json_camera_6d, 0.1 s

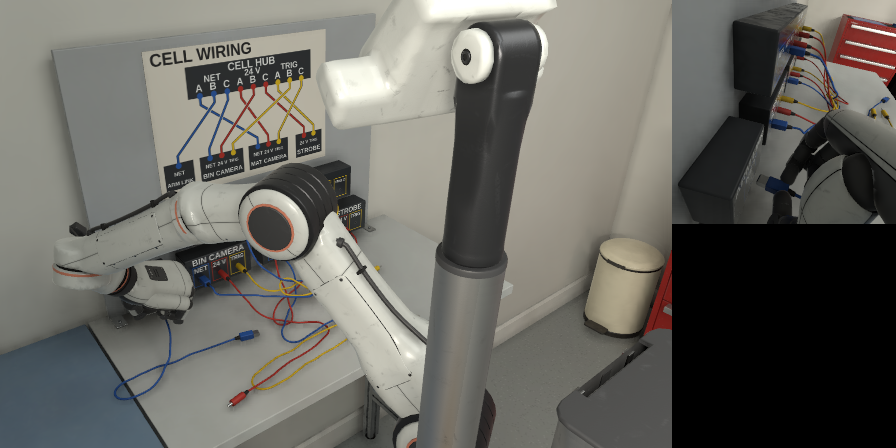R -359 178 1200, -22 64 74, 85 -24 47, 1, tips 25 51 154, 26 82 156, 10 64 89, -14 62 79, -32 60 72. Base. Camera 772, 1 -88 -47
{"arm": {"position": [-0.359, 0.178, 1.200], "rotation": [-0.476, -0.730, 0.490, 0.851, -0.242, 0.466], "gripper": 0.001, "thumb": [0.025, 0.051, 0.154], "index": [0.026, 0.082, 0.156], "middle": [0.010, 0.064, 0.089], "ring": [-0.014, 0.062, 0.079], "little": [-0.032, 0.060, 0.072]}, "base": [0.000, 0.000, 0.000]}

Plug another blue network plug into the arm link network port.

{"arm": {"position": [-0.359, 0.177, 1.200], "rotation": [-0.548, -0.710, 0.441, 0.800, -0.291, 0.526], "gripper": 0.000, "thumb": [0.027, 0.061, 0.149], "index": [0.027, 0.073, 0.152], "middle": [0.010, 0.065, 0.088], "ring": [-0.015, 0.062, 0.079], "little": [-0.031, 0.060, 0.072]}, "base": [0.000, 0.000, 0.000]}
